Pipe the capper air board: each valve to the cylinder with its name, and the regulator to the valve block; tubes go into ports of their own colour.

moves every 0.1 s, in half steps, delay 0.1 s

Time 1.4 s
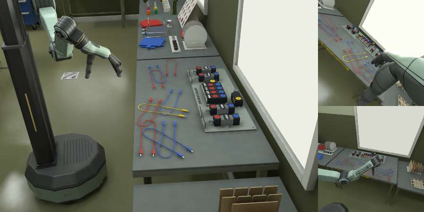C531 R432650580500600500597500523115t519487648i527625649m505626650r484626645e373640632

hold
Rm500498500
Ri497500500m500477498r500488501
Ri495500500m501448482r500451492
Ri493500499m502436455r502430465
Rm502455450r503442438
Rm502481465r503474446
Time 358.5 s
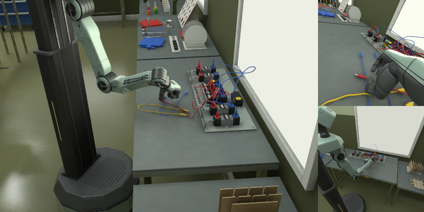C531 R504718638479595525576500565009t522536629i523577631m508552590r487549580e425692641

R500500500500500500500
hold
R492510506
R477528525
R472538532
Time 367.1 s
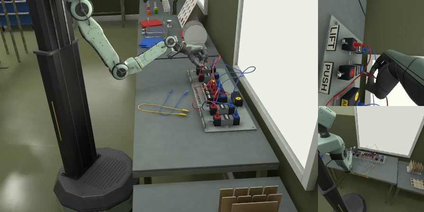C531 R564700700558565450571491570000t522541628i525565631m508554576r486552568e436688673

R500514500t502512494i502489494m500500499
Rt501508496i501493496
Rt501507497i501494497
hold
hold
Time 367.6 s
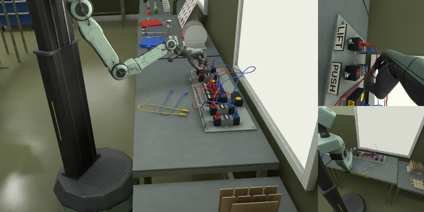C531 R564704700556566450571492570000t523541628i525565631m508554575r486552567e436688672

hold
R497510499485502488500
R495520498475502477500t501507497i501494497
R494520501482500482500
R496514502t501509497i502492496
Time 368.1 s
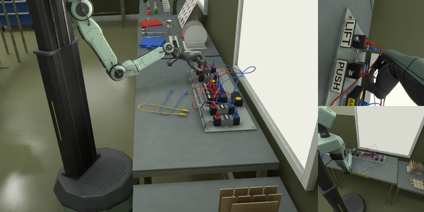C531 R563706700562554443571493570000t523541629i525565631m508554575r486552567e432689673

R496510502t501510496i502491495
R497504504t500506498i501494497
R494502505t501507497i501492496
R493502508t501508496i501491495
R493502508t501510496i502490495
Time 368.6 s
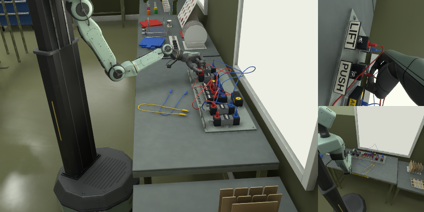C531 R562707701563552442571492570000t522541629i525565631m508554575r486552567e431690672

R493504508t501511495i502489494
R494502505t502512494
Rt502513494i502488493
hold
hold
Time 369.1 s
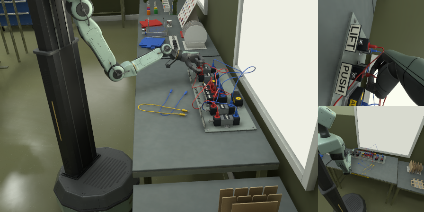C531 R561707702563552442571492570000t521542629i525565632m508554575r486552567e430690673

Ri503487493
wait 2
R497502504495500496500t503520489i504481487m500500502r500499501
R497504504492500493500t505528482i506474479
R496510502495500496500t505529481i506473478m500500501
R496514500501500497500
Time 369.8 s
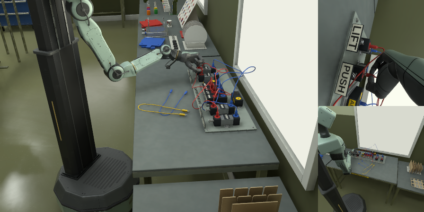C531 R561707702565548441571492570000t521542629i525565632m508554577r486551568e429690673

R496518500504500498500m500500499r500501500
R495522498504500498500t506529481i507472478
hold
hold
hold
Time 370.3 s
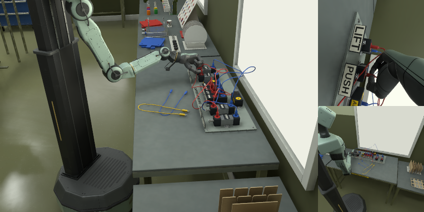C531 R561709702566547442570488570000t520543629i524566632m508554576r486552568e428691672

R497514499
hold
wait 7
R496522497502500499500
R494532496504500498500
R493540495504500498500
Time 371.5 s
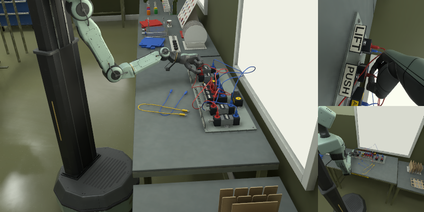C531 R561709702567547442570487570000t520543629i524566632m508554576r486552568e427691672

R493544495504502498500
R495544494
R496538493
R498520496494500510500
R501504502490500512500
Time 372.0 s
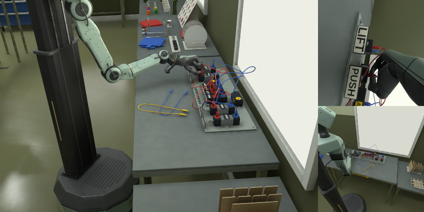C531 R560711702568547443570482569000t516544628i524567633m508554576r486552568e426691671

R501502502493500508500
hold
hold
R500500500t509528482i507470476
R500496500
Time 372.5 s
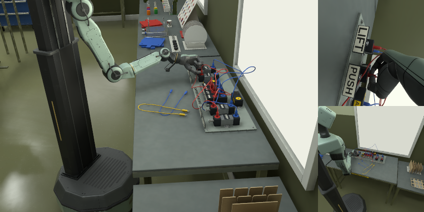C531 R560711702565548442571489570000t518544628i524566633m508554576r486552568e427691672

Rt507520488i505479483m500499503r501499502
Rt505505496i501496493m500499507r501497507
Rt504494500i499509497m500497510r500499508
Rt504492500i499511498m499499509r500499507
Rt503491502i499510500r500499506
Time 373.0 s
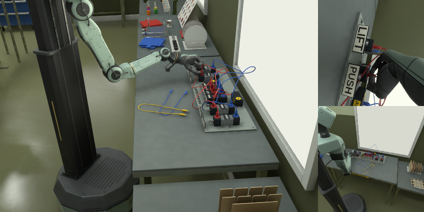C531 R560711702565548441571490570000t521543628i524569630m508552583r487550574e427691672

Rt500496501i499507501
Ri499504500m500501502
R500496500
R488480499
R479464490500502500500i500499500
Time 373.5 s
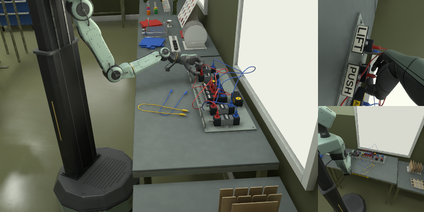C531 R560710702565548441571490570012t522535629i523580630m508552589r487549580e427691672

R487458453507510496500
R501458414517520494500i500497501
R513462393523526493500i500497500
R515466389525530492500
R513468390529534490500i500498500
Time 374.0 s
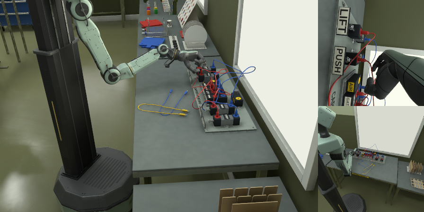C531 R559699686560553439578479559011t522535629i523579631m508552589r487549580e425692668

R514466392530538489500i500499500
R517468393532540488500
R518470390535542489500
R517470388538544487500
R512470388537546485500
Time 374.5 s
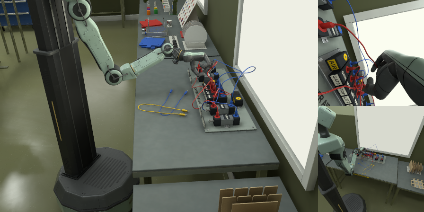C531 R562691655544567440589459519010t522536629i523577631m508552589r487549580e430691663

R508472388540548486500
R504476385540548486500
R496480383540548486500
R489486382542550485500i500501500
R476494387540548486500
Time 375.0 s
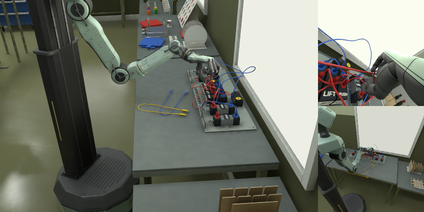C531 R563685624529584454578451462010t522535629i523577631m508552589r487549580e442687657

R458506396540546486500
R435522416538546487500
R419536438537544488500
R409550459535542489500
R405554477533538490500
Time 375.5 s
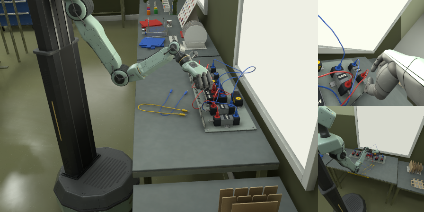C531 R549690599526594477545467417010t522536629i523578631m508552589r487549580e442686649

R404558502531536491500
R406560523529534492500
R414562542526528494500
R423562548522524495500
R447560532515518499500
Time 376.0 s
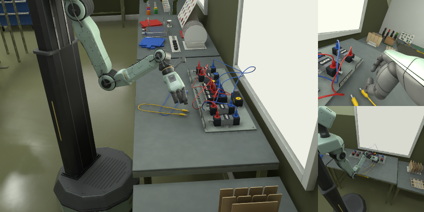C531 R524705601531595496511492401010t522536629i523578631m508552589r487549580e423693651

R471556510509510500500
R490542498
R499526494
R501512497
hold
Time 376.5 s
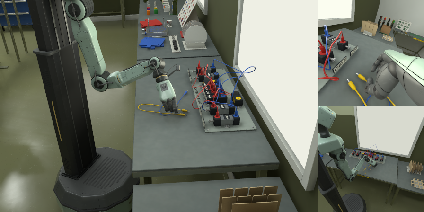C531 R516718604533595500502500400010t522536629i523578631m508552589r487549580e414695653

hold
hold
R522522504
R542540508
R534538505
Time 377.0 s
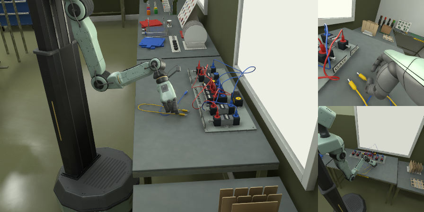C531 R518720605532595500502500400010t522536629i523578631m508552589r487549580e415695653

R514524502
R503512501
hold
hold
Rt500502500i500498500
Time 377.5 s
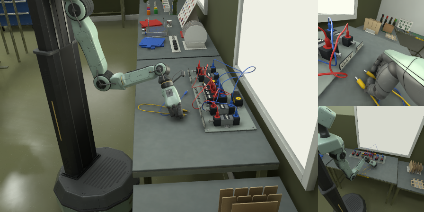C531 R522726606532595500502500400010t522536629i523578631m508552589r487549580e418694653

Rt500505500i500495500
hold
Ri501495500
Ri501495500
Ri501495500
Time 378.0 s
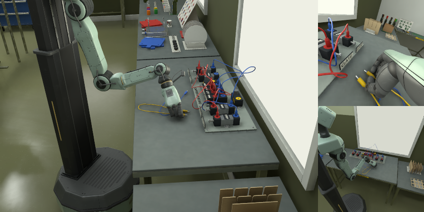C531 R523726606532595500502500400003t522540629i524573631m508552589r487549580e417694653

Rt500502500i500495500
Rt500504500i500495500
Rt500500499i500499500
Rt500502498i500497498m500500499r500500499
Rt501504497i501495497m500500497r500500497
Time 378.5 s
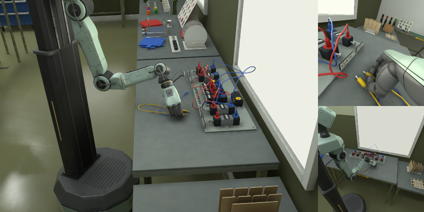C531 R523726606532595500502500400000t522542629i524567632m508552589r487549580e417694653

Rm500500496r500500496
R500498500t501505498m500500496
R500492500m500500496r500500497
R501484497t500503499i500497499m500500496r500500497
R503488480m500500496r500500497
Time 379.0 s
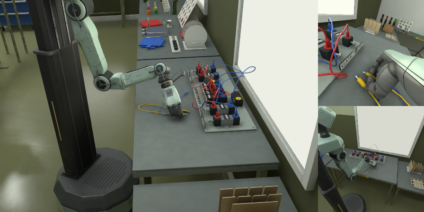C531 R523725606532595500502500400000t522541629i525567631m508553584r487549575e418694653

R505496466r500501497
R502508474
R500518491
R500520500
R501512502i500498498
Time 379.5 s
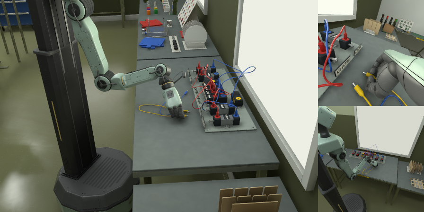C531 R523726601532595501502500400000t522541628i525567631m508553580r487550571e419694651

R501510502t500501500i500499500
Rt500499501i500500501
Ri500501501
Rt500498501i500502501
Rt500498500
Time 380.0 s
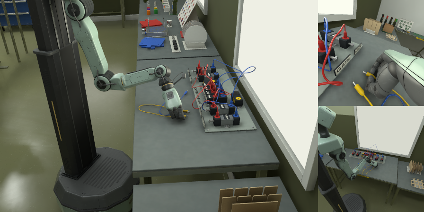C531 R523727601533595500502500400000t522541628i525568631m508553580r487550571e419694651

Rt500496500i499503500
Rt500495501i499504500
Rt500495501
Ri499504501
Rt500499501i500499500m500500509r500499508
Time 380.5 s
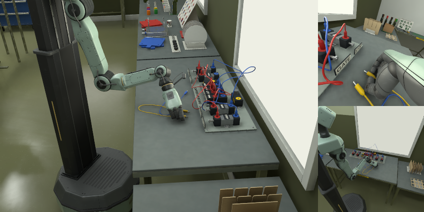C531 R523727601533595500502500400006t522537628i524571630m508553580r487550571e419694651

Rt500503501i501496500
hold
Rt500504501i501495500r500500502
Rt500500501i499500500
R499504498t500501500i500499499
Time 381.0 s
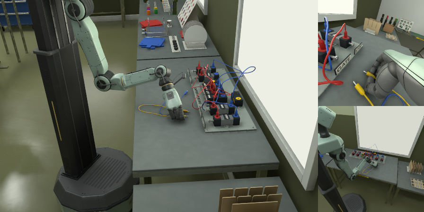C531 R523727601533595500502500400001t523539628i525567631m508552589r487548579e419694651

Rt500503499i501497498m500500497r500500497
Rt500505498i501495497m500500496
Rr500500496
R497496499t500505499i501494498m500500496r500500497
R496486500i501495498m500500496r500500497
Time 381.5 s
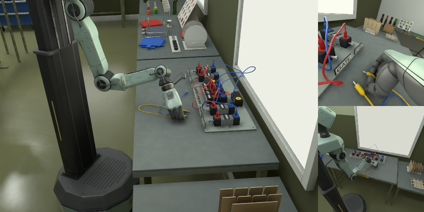C531 R523727601532595500502500400000t523540627i525566630m508553586r487549576e419694651

R491476500m500500496r500500497
R484472499t501503499i500498499m500500496r500501497
R477472498t501502499r500501497
R476474501r500501498
R485486501m500500501r500501500
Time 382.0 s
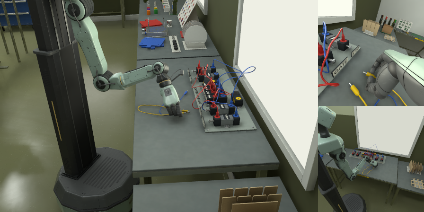C531 R520721600532595500502500400000t522540628i525566630m508553579r487549571e417694652

R496496500
Ri500498499
hold
R502496499t500503499i500497499r500500501
R517478494t501506498i501495498r500500499
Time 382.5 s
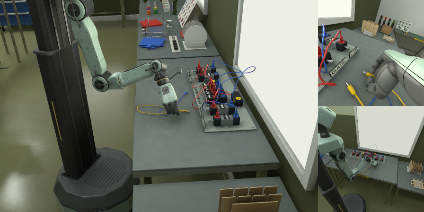C531 R518720601532595500502500400001t522540628i525566630m508553580r487550571e416695652

R534458487498498501500t501507497i501493497m500501498r500500498
R553436480489484505500m500501497r500501497
R570420478478468509500t501508497i501493496
R580418489471458513500m500500498r500501498
R582424503465450515500t502509497i502491496
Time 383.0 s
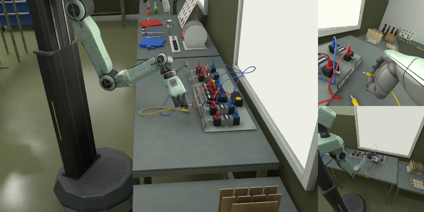C531 R529706596529596496515491401000t522541628i525565631m508554578r487551569e428691648

R582434516463446515500t502511496i502490495
R581444526461444516500t502512495i502489494
R579454532461444516500t502514493i502487492m500501499
R576460535462444513500t503515492i503486491
R577468537462444513500t503516492i503485491
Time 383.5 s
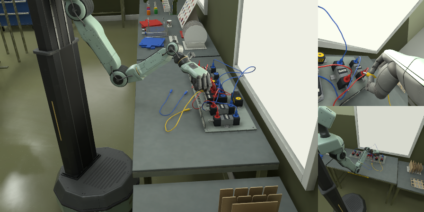C531 R551688600520594474563467429000t522542628i525565631m508554576r487552568e443685648

R578476539463444515500
R580482538463444515500
R582488537463444515500
R584498538463444515500
R587506539463442515500
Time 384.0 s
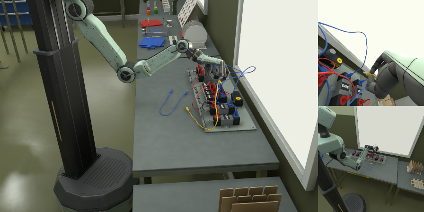C531 R576681610527583451593464491000t522542628i525565631m508554576r487552568e456678648

R589518538463444515500
R590532535464446514500
R576558531468448512500
R559582524470452511500
R531584513479466508500
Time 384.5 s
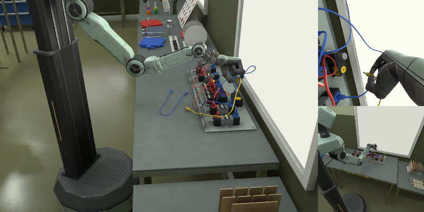C531 R600690619543569442587486547000t522542628i525565631m508554576r487552568e467669646

R510572506491480505500
R499554503496490502500
R498532501t502515493
R498516501t502514493i503487492
Rt502509496i502491495m500500499r500501499
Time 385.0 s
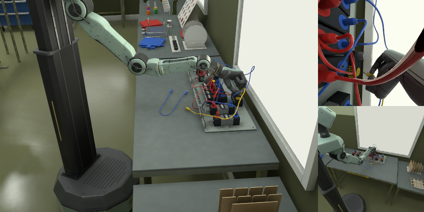C531 R603704620549566442580493559000t522542628i525565631m508554576r487552568e468668645

Rt502508497i502492496
hold
hold
R499508503490502494500
R497516504482502487500
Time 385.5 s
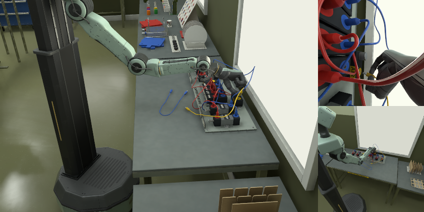C531 R603704620549566443580492559000t522541629i526565631m508554575r487553567e468668645

R498520505486500489500m500500501r500499501
R499514503t501507497i500493496
R499508503
R497504504
R496504506
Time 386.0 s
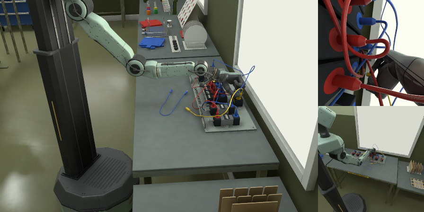C531 R603708621552557436580493560000t521541629i525565631m508554576r487552567e465671648

R495502507t502508497i502492496
R493502508t503509496i502491495
R495504507t503510496i502490495
R496504506t503511495i502489494
Rt503512495i502488493
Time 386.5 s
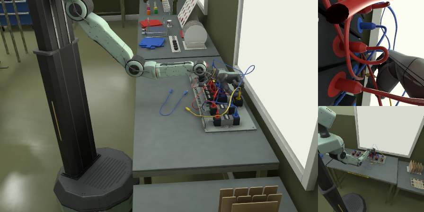C531 R601708622553557437580493560000t521541629i525565632m508554576r487552568e463672649

Rt502512494
hold
hold
hold
hold
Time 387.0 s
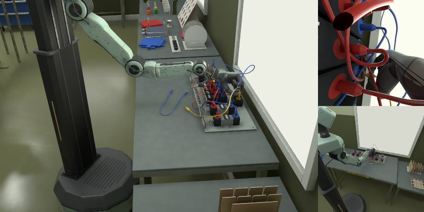C531 R601708623553557437580493560000t521542629i527566632m508554576r487552568e463673649

hold
hold
R497502499t504515493i501485490
R497504499499500498500t505523487i503478484m500499501r500500501
R497508499t506528483i505473479
R497514499501500497500t506528482
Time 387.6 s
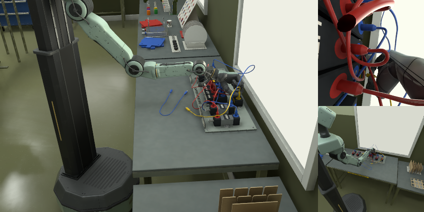C531 R601708623553556436580492560000t521542629i525566632m508554576r487552568e463673649

R497518499t507529482r500500499
R497520499504500498500i507473478m500501499
R497518499
hold
hold
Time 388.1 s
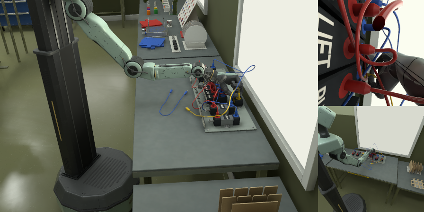C531 R601709622555556437580489560000t521542629i525566632m508554576r487552567e462674648

R496526500502500499500
R494534501505500497500
R493544499505500497500t506528482
R493550499504500498500
R493546499
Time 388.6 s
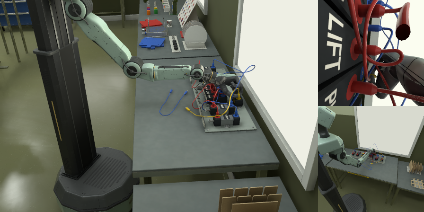C531 R601711622557555438579485559000t520543628i524566632m508554576r487552567e461674648

R495540498
R498524501497500511500
R501510502494500514500
R501506502496500509500
hold
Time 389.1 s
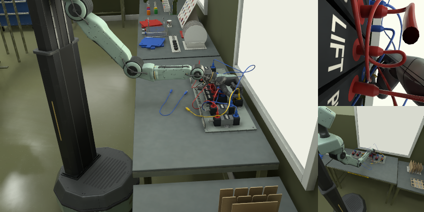C531 R601711623554556437580489559000t518543628i524567633m508554576r487552567e462674649

hold
hold
hold
hold
hold
